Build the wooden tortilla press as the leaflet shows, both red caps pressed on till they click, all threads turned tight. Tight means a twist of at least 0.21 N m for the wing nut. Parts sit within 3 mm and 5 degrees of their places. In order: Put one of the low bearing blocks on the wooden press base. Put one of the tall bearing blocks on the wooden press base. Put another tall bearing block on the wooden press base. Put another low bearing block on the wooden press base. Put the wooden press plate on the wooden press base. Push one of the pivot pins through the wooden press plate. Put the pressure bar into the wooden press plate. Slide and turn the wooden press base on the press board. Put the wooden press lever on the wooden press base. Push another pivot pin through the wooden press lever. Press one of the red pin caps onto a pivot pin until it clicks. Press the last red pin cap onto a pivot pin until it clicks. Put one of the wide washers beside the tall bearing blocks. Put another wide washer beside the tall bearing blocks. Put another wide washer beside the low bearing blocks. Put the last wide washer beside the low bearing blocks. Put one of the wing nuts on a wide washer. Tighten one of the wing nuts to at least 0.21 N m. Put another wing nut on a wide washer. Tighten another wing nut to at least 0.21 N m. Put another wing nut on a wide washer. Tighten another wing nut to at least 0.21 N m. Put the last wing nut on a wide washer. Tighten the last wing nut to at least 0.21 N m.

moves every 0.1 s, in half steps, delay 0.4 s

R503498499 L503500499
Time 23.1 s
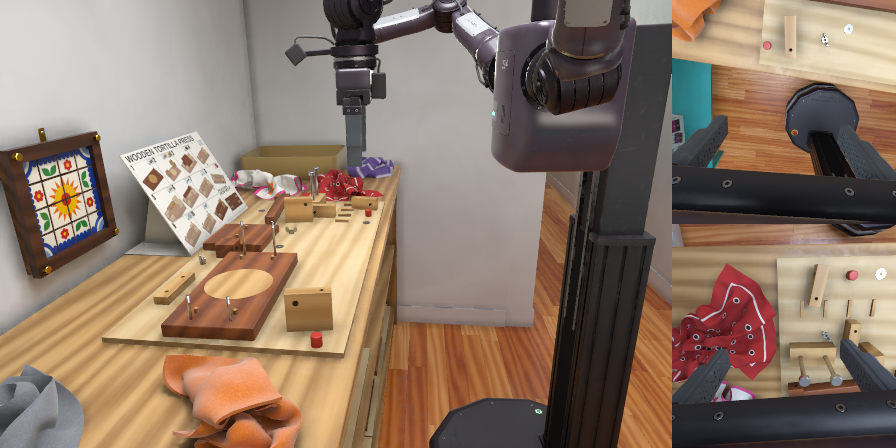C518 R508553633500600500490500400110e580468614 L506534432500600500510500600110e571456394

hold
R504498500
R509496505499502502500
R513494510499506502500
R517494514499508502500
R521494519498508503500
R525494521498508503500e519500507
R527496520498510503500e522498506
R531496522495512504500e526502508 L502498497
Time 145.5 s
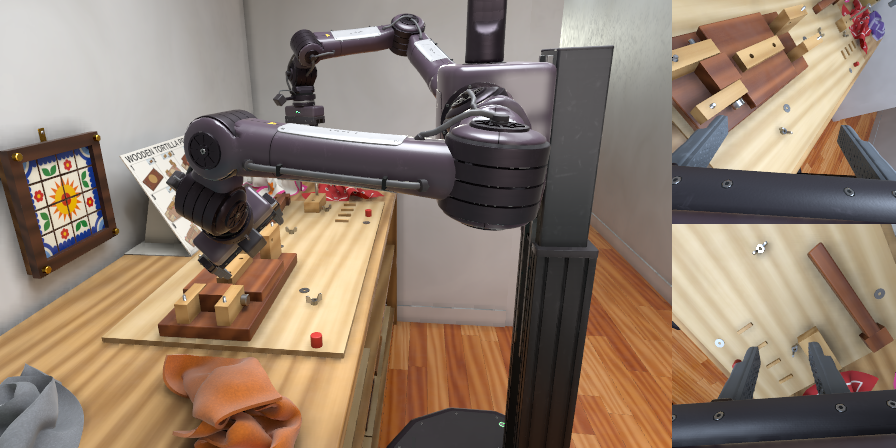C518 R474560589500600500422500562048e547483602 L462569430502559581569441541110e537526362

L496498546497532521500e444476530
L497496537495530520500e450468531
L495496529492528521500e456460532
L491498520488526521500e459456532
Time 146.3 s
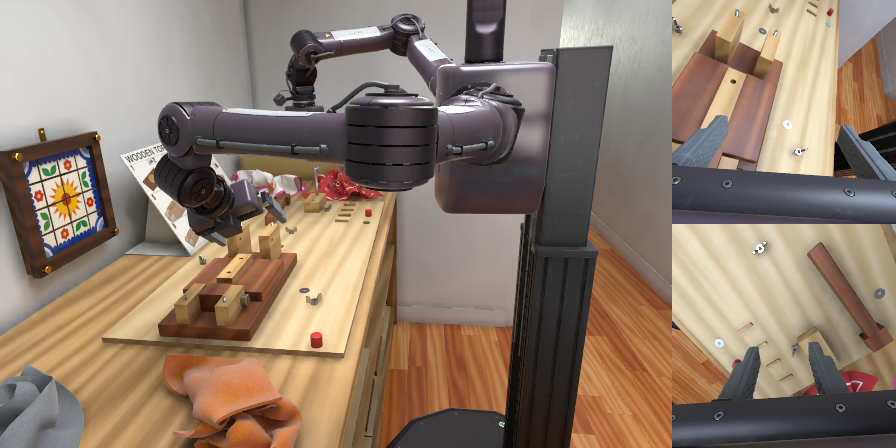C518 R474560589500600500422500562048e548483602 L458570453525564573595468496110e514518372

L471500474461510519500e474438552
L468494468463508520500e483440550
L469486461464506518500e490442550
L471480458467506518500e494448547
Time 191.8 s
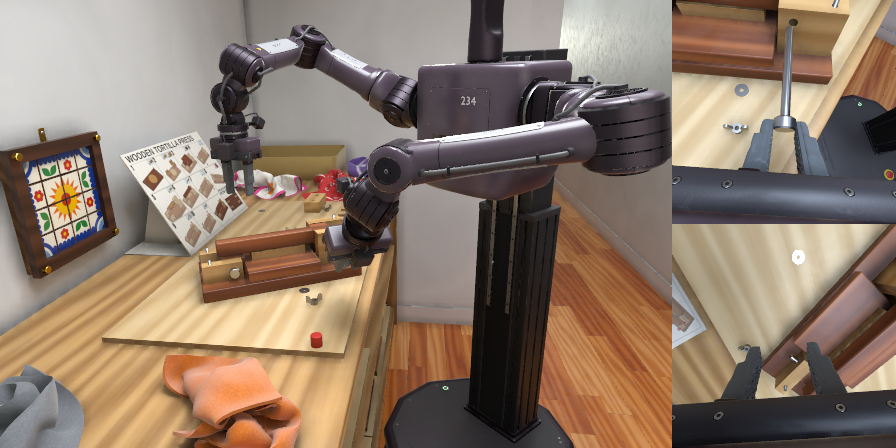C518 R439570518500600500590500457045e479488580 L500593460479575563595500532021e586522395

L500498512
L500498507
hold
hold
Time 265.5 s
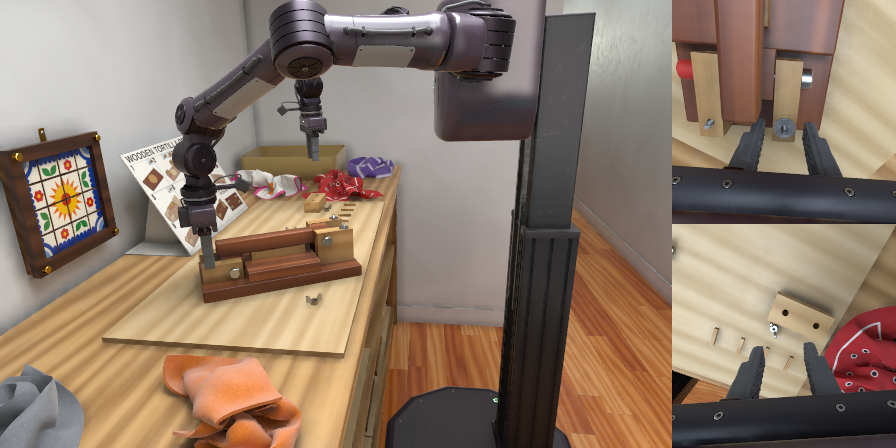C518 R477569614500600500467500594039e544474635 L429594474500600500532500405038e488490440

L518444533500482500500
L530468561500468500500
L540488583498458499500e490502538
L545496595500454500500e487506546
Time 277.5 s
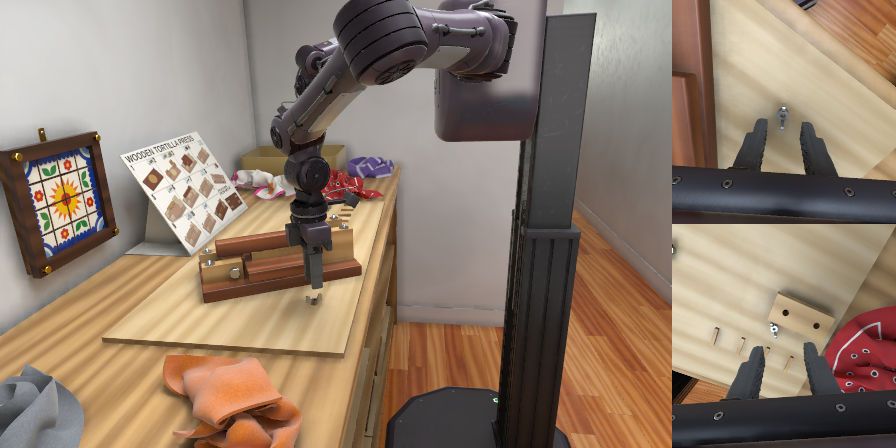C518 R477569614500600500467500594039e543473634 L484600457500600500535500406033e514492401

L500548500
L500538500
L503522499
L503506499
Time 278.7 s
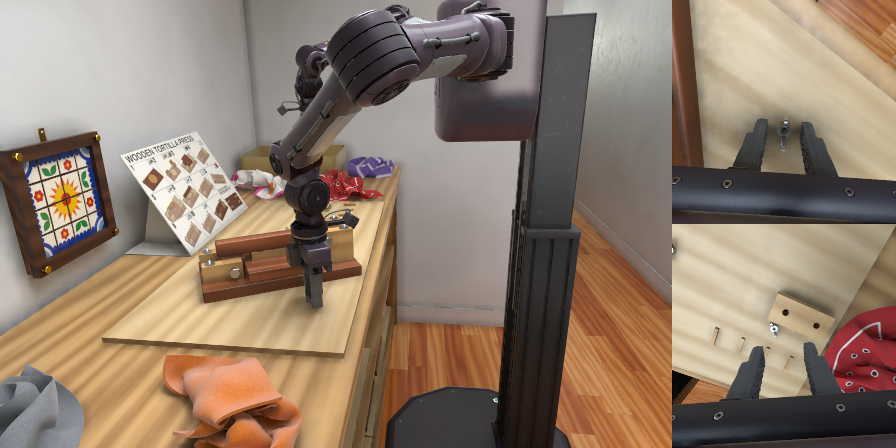C518 R477569614500600500467500594039e543473634 L483610457500600500535500406033e511498403

hold
L503478499
L503456499500498500500
L504430505500494500500
L508412514500488500500
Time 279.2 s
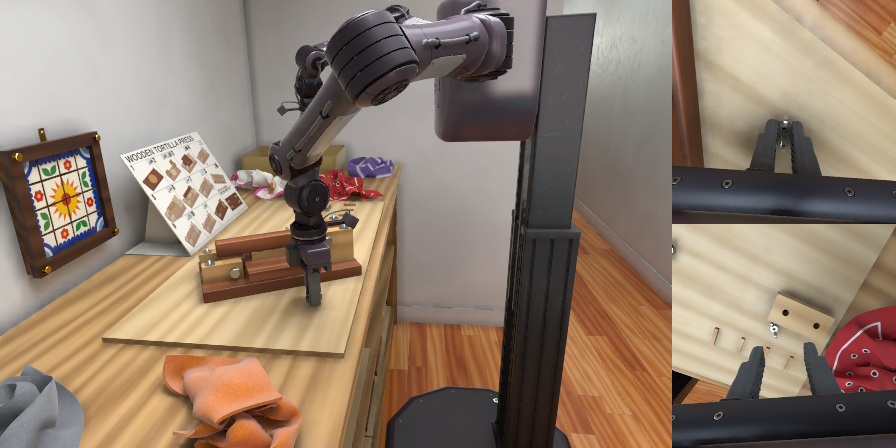C518 R477569614500600500467500594039e543473634 L483610457500600500535500406013e511498403

L512400528498476499500
L516400540498464499500e487464511
L522412550500454500500e477464524
L524430558500448500500e466456536
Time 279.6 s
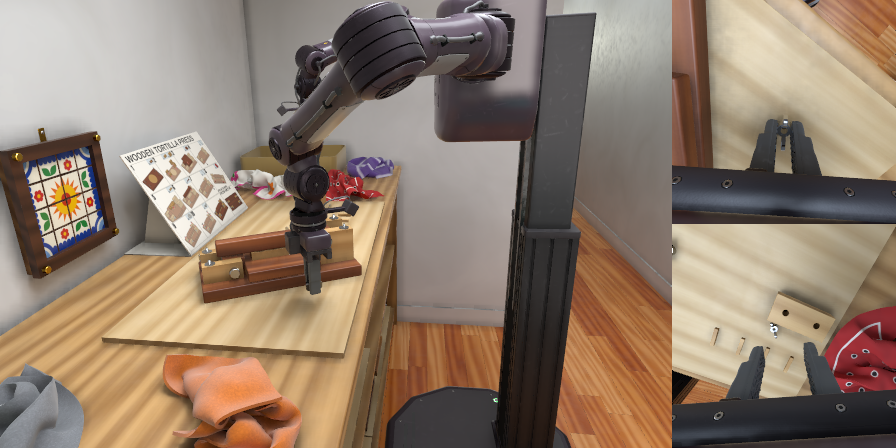C518 R477569614500600500467500594039e543473634 L483601458500600500537500407013e514496400

L528454567498440499500e451454548
L531474574501434498500e447452564
L534492577501428498500e447460568
L533498579500426500500e445480575
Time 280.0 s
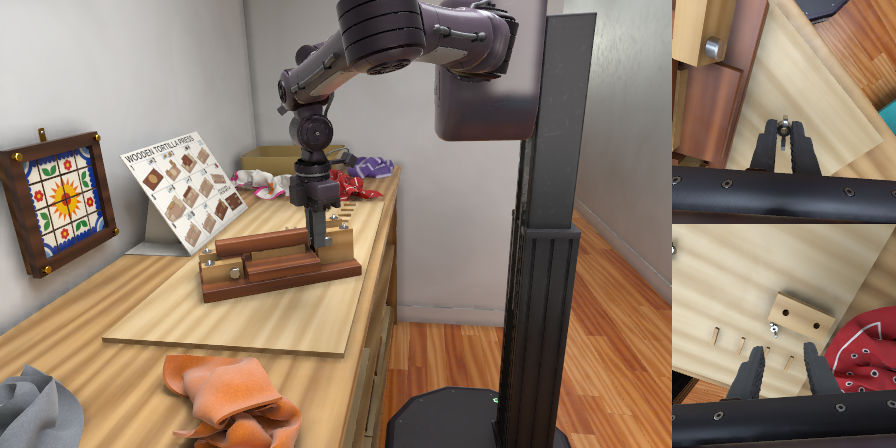C518 R477569614500600500467500594039e543473634 L486583464499600500555501416013e513489401

L532500576500430500500e450494575
L528498567502436501500e460500565
L523498548503452499500e475494551
L515498530501470498500e486484536
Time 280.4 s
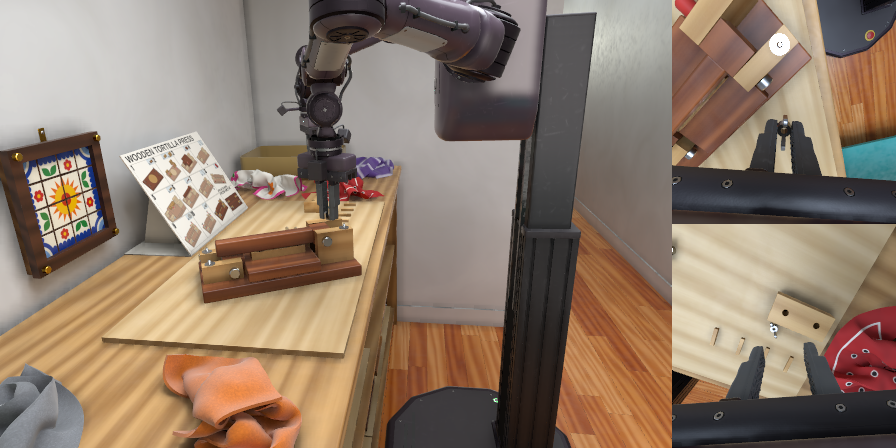C518 R477569614500600500467500594039e543473634 L493574482500600500590500456013e503479414

L507500511500486500500e494486522
hold
hold
hold
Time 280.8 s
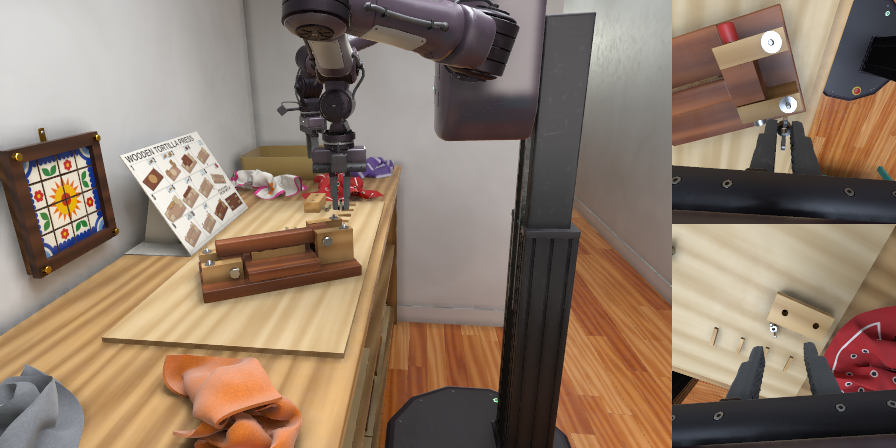C518 R477569614500600500467501594039e543473634 L498574496500600500600500501013e494477428

L501498498
L501500498
L502508497503500499500
L503516495504500500500
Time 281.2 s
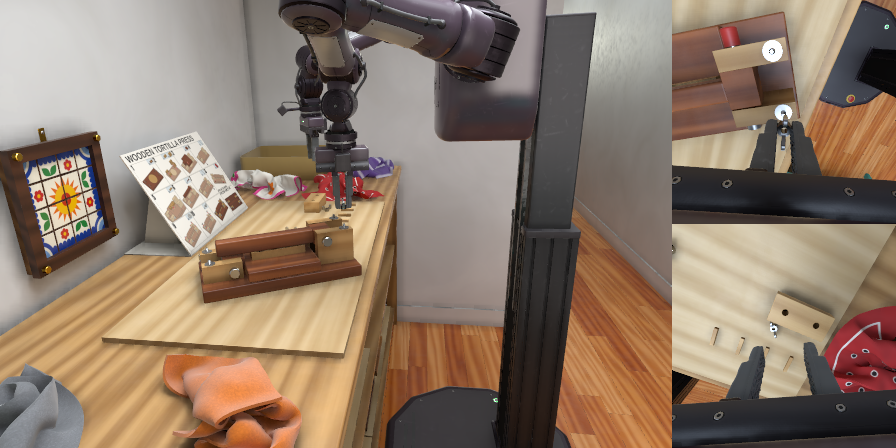C518 R477569614500600500467501594039e543473634 L499574498500600500600500507013e493475431

L503520495504500500500
L503522495504500500500
L502524497
L503526499
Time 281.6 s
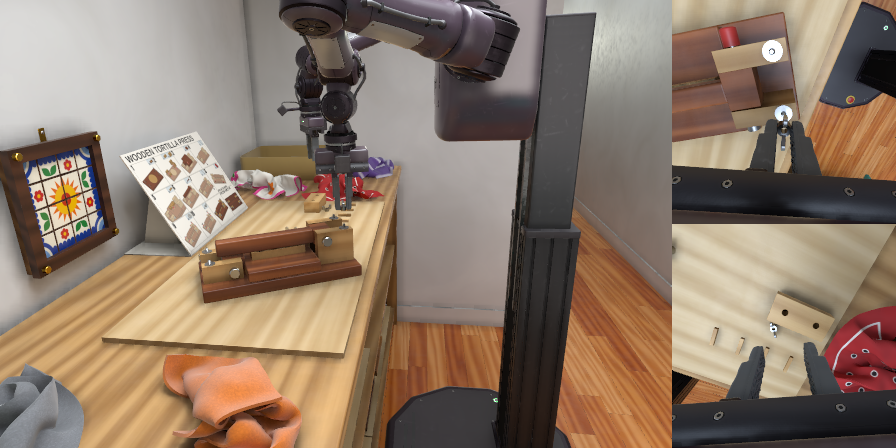C518 R477570614500600499467501594039e543473634 L499575498500600501600500507013e494476430

L503520499
L503512499
L501508498
L501506498
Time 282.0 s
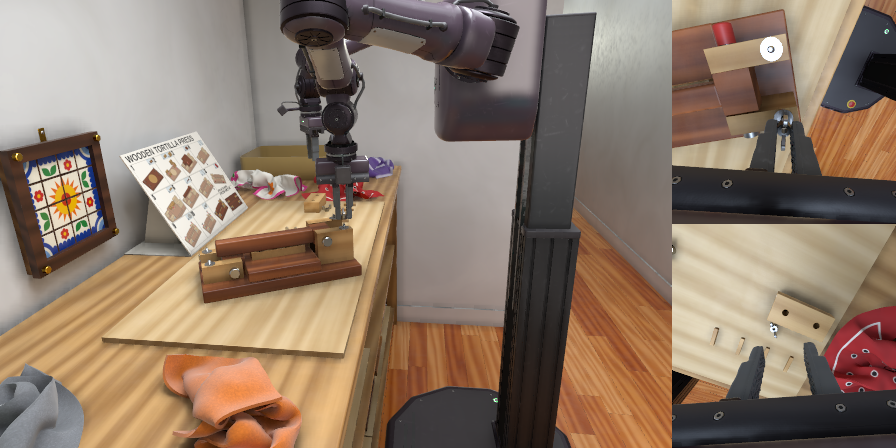C518 R477569614500600500467500594039e543473634 L499580497500600503600500507013e493480428

hold
hold
L503500499502548501500e501490503
L501500498502596501500
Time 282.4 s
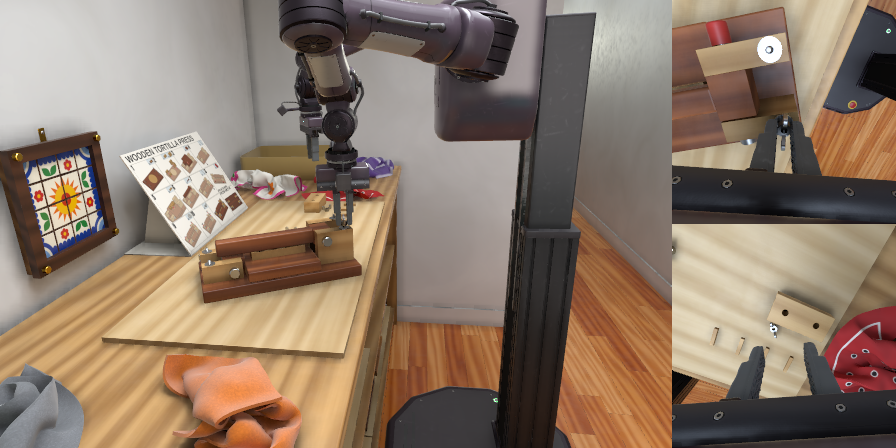C518 R477569614500600500467500594039e543473634 L499584497500600503600500507013e493482429

L503500499500612500500
L503500499500612500500e497480517
L503500499500612500500
L503500499500614500500
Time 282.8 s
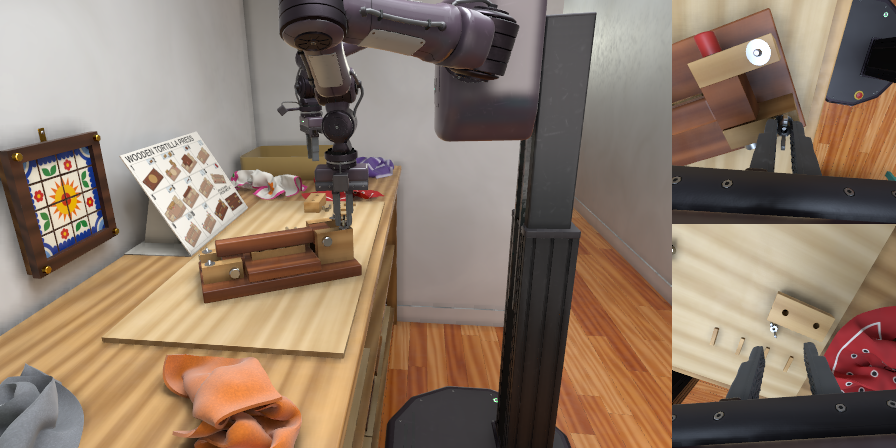C518 R477569614500600500467500594039e543473634 L499584497500600503600500493013e493481430

L503500499500614500500e497478526
L503500499500612500500
L504500500500612500500
L504500500500614500500e499476530
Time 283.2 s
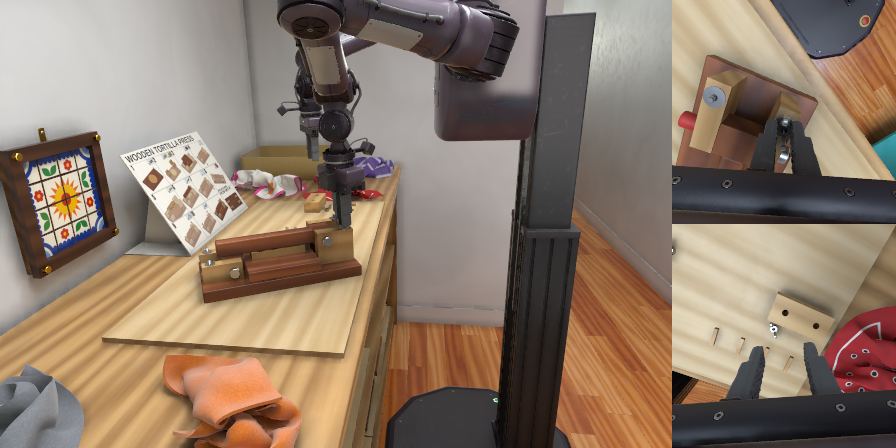C518 R477570614500600500467500594039e543473634 L499584497503600502552500414013e492477432

L504500500500614500500
L505500499500612500500
L504500498500612500500e498498511
L504500498500614500500
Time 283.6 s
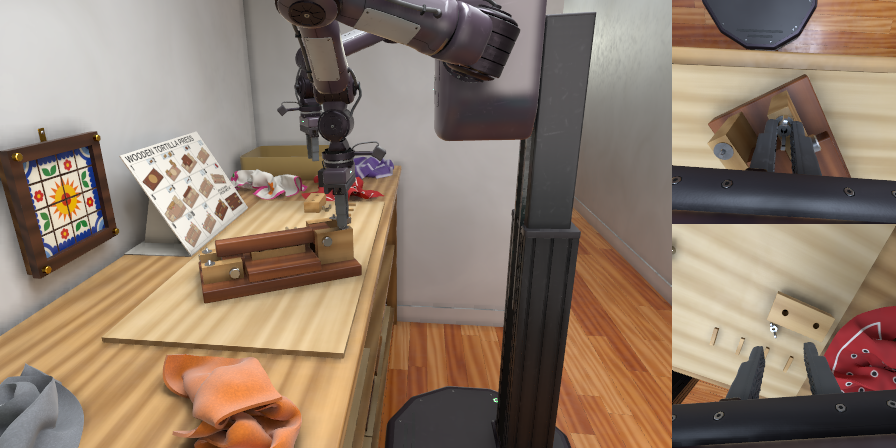C518 R477570614500600500467500594039e543473634 L499584498503600499469500405013e492472437

L504500498500614500500
L504500498500612500500e498500503
L504500498500614500500
L504500498500614500500e499508495
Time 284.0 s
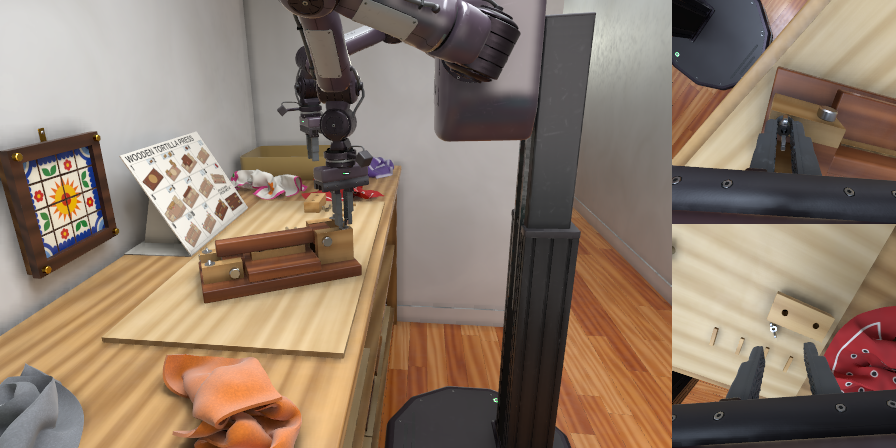C518 R477570614500600500467501594039e543473634 L499584498501600497413500451013e492468442

L504500498500612500500e495530476
L502500497500612500500
L502500497500612500500
L502500497500606500525
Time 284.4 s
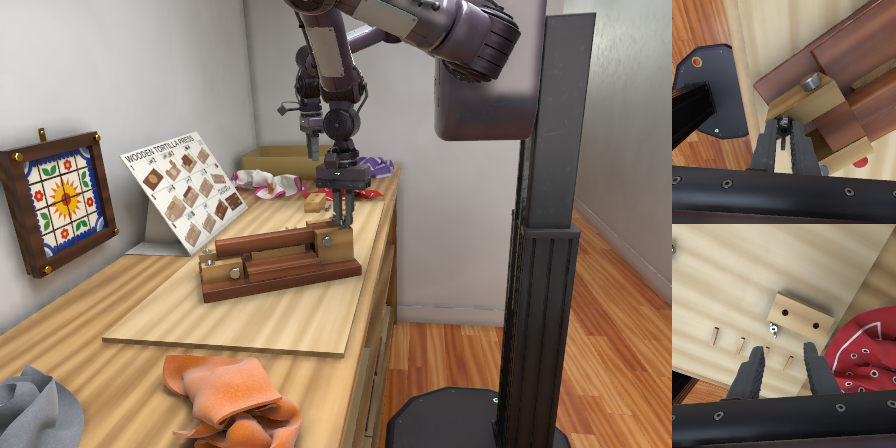C518 R477569614500600499467501594039e543473634 L499584498498600497406500535013e492467443

L502500497500566500500
L501500498500522500500
hold
L503500499500500500500
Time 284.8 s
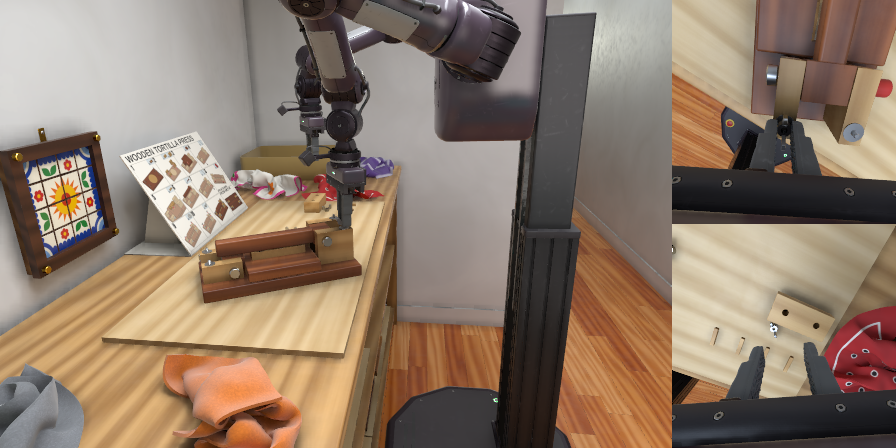C518 R477569614500600500467500594039e543473634 L500584498496600499474500597013e492469441

hold
L502498497500492500500
L501496498500454496500
L501496498501412494500
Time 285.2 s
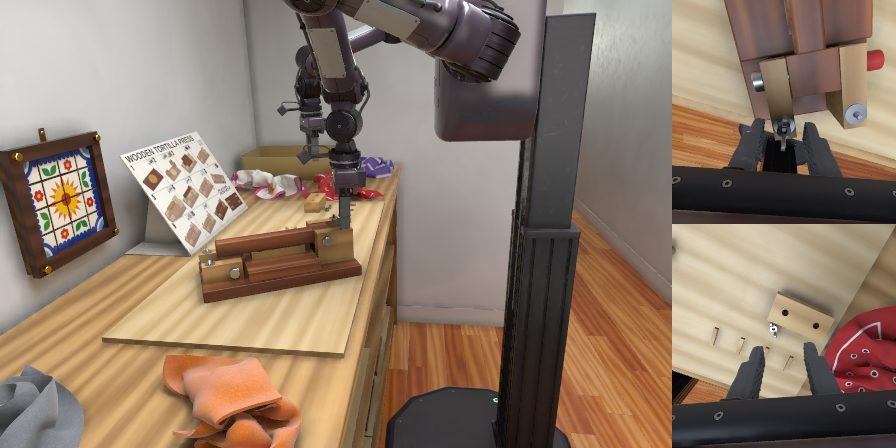C518 R477570614500600500467501594039e543473634 L499584498497600500493500600038e493468441

L499496497502392497500
L499498497501390498500
L501500498500390500500e496518486
L504500498500392500500
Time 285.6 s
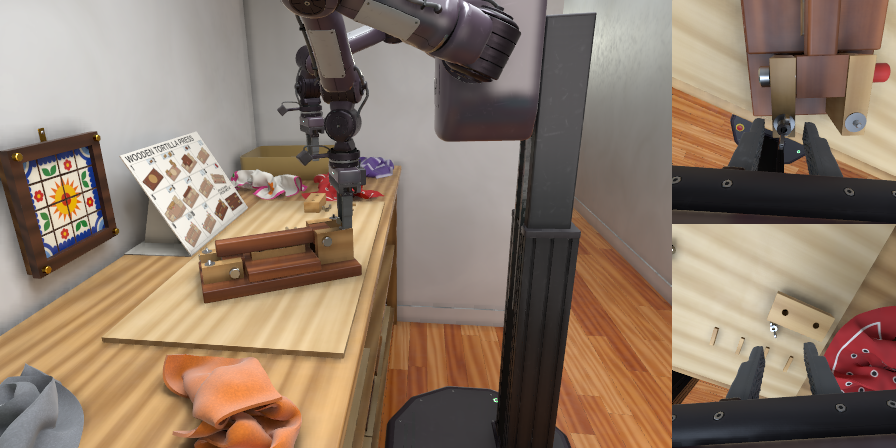C518 R477569614500600500467501594039e543473634 L500584498498600500479500598038e493468440

L503498499500390500500
L501498498500390500500
L501500498499390502500e497514494
L502500497499390502500
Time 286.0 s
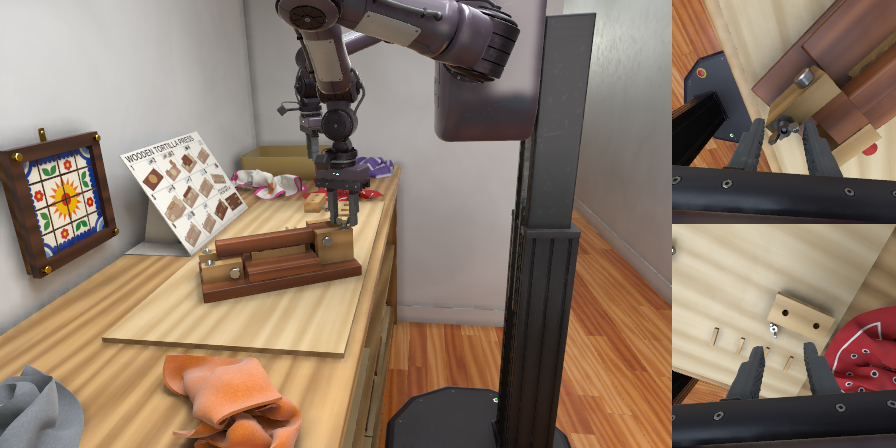C518 R477569614500600500467500594039e543473634 L499584497500600500409500542038e492473436

L501498498500390500500
L503500499502390501500
L501500498499390502500e498516496
L502500497500390500500
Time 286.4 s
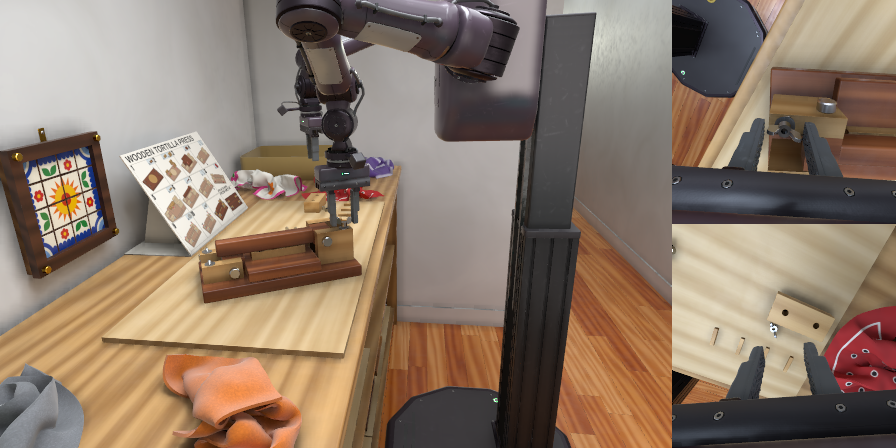C518 R477569614500600500467501594039e543473634 L499584498500600500405500470038e492478434

L504498498500392500500
L503500499500390500500e499514495
L501500498500390500500
L501498498500390500500
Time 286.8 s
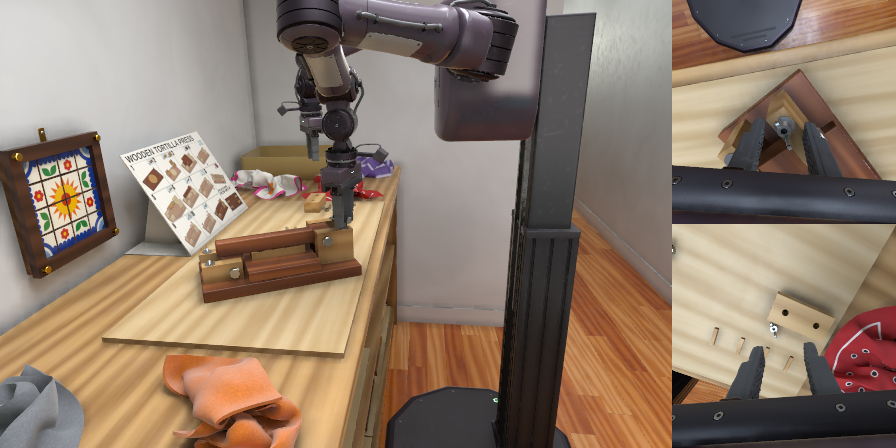C518 R477569614500600500467500594039e543473634 L499584498500600500458500409038e491482432

L501498498500390500500
L501500498500390500500e500498504
L504500498500390500500e499486509
L503498499500390500500
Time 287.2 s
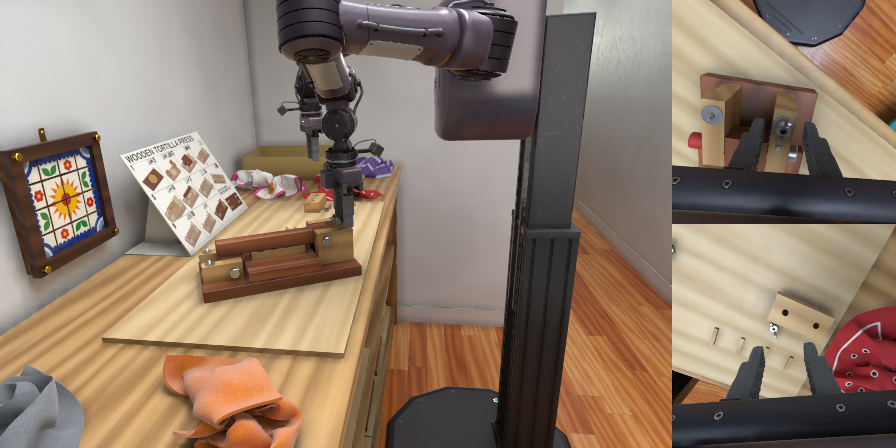C518 R477569614500600499467501594039e543473634 L499584497500600500539500408038e492485430

L501498498500390500500
L502500497500390500500e499496502
L502500497500390500500e499486506
L503500499500390500500
